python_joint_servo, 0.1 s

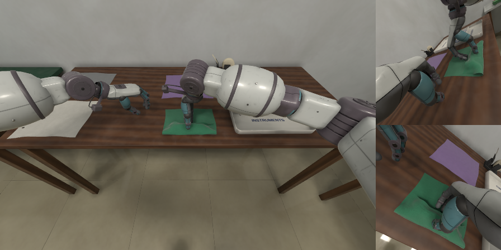R joints 102 32 -78 107 58 -90 72, 683 1 830, -34 0 -94, 94 1 -34, 37, tips 21 30 153, 30 87 154, 6 86 154. L joints 112 66 -94 109 92 -28 -13, 735 218 868, 17 -20 -97, -62 74 -26, 26, tips 21 -35 153, 30 -81 155, 6 -81 155. Torso joints 375. Base. Head 0 49. Camera 233 0 1322, 66 0 -75, 0 -100 0
right.servo_j([1.778, 0.552, -1.362, 1.869, 1.016, -1.578, 1.250])
right.gripper.move(0.037)
right.move_thumb(0.021, 0.030, 0.153)
right.move_index(0.030, 0.087, 0.154)
right.move_middle(0.006, 0.086, 0.154)
left.servo_j([1.962, 1.157, -1.644, 1.908, 1.611, -0.486, -0.220])
left.gripper.move(0.026)
left.move_thumb(0.021, -0.035, 0.153)
left.move_index(0.030, -0.081, 0.155)
left.move_middle(0.006, -0.081, 0.155)
torso.move(0.375)
base.move(0.000, 0.000, 0.000)
head.move(0.003, 0.849)

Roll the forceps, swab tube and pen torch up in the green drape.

right.servo_j([1.787, 0.553, -1.370, 1.864, 1.006, -1.565, 1.249])
right.gripper.move(0.036)
right.move_index(0.030, 0.086, 0.154)
right.move_middle(0.006, 0.087, 0.154)
left.move_thumb(0.022, -0.035, 0.153)
left.move_index(0.030, -0.081, 0.154)
left.move_middle(0.006, -0.080, 0.154)
head.move(0.004, 0.848)
